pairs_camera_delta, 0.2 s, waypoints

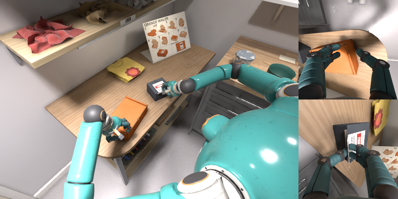R 99 -55 962, -34 3 94, -36 -93 -10, 0, tips 0 -5 144, 12 8 146, -12 8 146. L -129 156 741, 24 44 87, -69 70 -16, 39, tips 0 29 145, 12 -27 146, -12 -28 146. Base. Camera 1582, 2 -65 -76

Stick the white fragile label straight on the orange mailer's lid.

R: position x=+0 y=+0 z=+0 rotation rx=-0.1 ry=-0.1 rz=+0.0 thumb thumb_x=+0 thumb_y=+10 thumb_z=-5 index index_x=+0 index_y=-9 index_z=-5 middle middle_x=+0 middle_y=-10 middle_z=-5 | L: position x=-1 y=+0 z=+1 rotation rx=+0.0 ry=+0.2 rz=-0.1 grip=+1 thumb thumb_x=+0 thumb_y=+0 thumb_z=+0 index index_x=+0 index_y=+0 index_z=+0 middle middle_x=+0 middle_y=+0 middle_z=+0
